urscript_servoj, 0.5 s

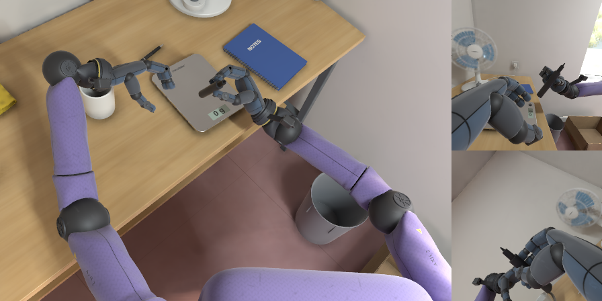R joints 95 -6 -85 45 -134 -35 -68, 677 188 225, -28 93 22, 90 17 41, 11, tips 17 24 106, 26 51 107, 7 51 107. L joints 81 34 -7 62 91 -98 -1, 662 311 190, -26 -70 -66, -86 48 -17, 48, tips 16 -8 106, 26 -72 107, 7 -72 107. Torso joints 134. Camera 96 283 948, 50 -13 -86, 1 -99 16
servoj([1.6554, -0.1013, -1.4819, 0.7897, -2.3432, -0.6086, -1.1947]) # right
rq_move(220) # right
set_thumb([0.017, 0.024, 0.106]) # right
set_index([0.026, 0.051, 0.107]) # right
set_middle([0.007, 0.051, 0.107]) # right
servoj([1.4063, 0.5911, -0.1286, 1.0861, 1.5883, -1.7067, -0.0198]) # left
rq_move(106) # left
set_thumb([0.016, -0.008, 0.106]) # left
set_index([0.026, -0.072, 0.107]) # left
set_middle([0.007, -0.072, 0.107]) # left
set_torso([0.134])

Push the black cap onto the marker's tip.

servoj([1.7291, -0.0801, -1.5409, 0.8457, -2.3479, -0.4564, -1.1412]) # right
rq_move(255) # right
set_thumb([0.020, 0.050, 0.095]) # right
set_index([0.026, 0.032, 0.097]) # right
set_middle([0.007, 0.040, 0.102]) # right
servoj([1.2641, 0.7989, -0.1035, 1.3803, 1.5389, -1.7743, -0.1273]) # left
set_thumb([0.016, -0.009, 0.106]) # left
